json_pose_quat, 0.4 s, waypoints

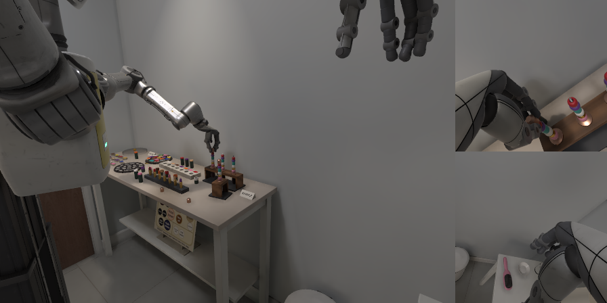R 500 -453 1338, 0 0 -100, 100 0 0, 104, tips 9 -10 133, 25 112 135, 7 113 135, -11 113 131. L 587 426 971, -1 1 -100, -91 -41 0, 8, tips 17 -40 133, 25 -63 135, 6 -65 134, -11 -45 62. Base. Camera 169 -697 1298, 39 88 -27, 91 -42 -2
{"right": {"position": [0.500, -0.453, 1.338], "rotation": [0.002, -0.707, -0.708, 0.000], "gripper": 0.104, "thumb": [0.009, -0.010, 0.133], "index": [0.025, 0.112, 0.135], "middle": [0.007, 0.113, 0.135], "ring": [-0.011, 0.113, 0.131]}, "left": {"position": [0.587, 0.426, 0.971], "rotation": [0.001, -0.839, 0.544, 0.005], "gripper": 0.008, "thumb": [0.017, -0.040, 0.133], "index": [0.025, -0.063, 0.135], "middle": [0.006, -0.065, 0.134], "ring": [-0.011, -0.045, 0.062]}, "base": [0.000, 0.000, 0.000]}

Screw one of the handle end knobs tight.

{"right": {"rotation": [0.001, -0.707, -0.707, 0.000]}, "left": {"position": [0.587, 0.428, 0.972], "rotation": [0.002, -0.684, 0.729, -0.003], "gripper": 0.000, "thumb": [0.016, -0.050, 0.129], "index": [0.025, -0.057, 0.133], "middle": [0.007, -0.058, 0.131], "ring": [-0.011, -0.045, 0.061]}}
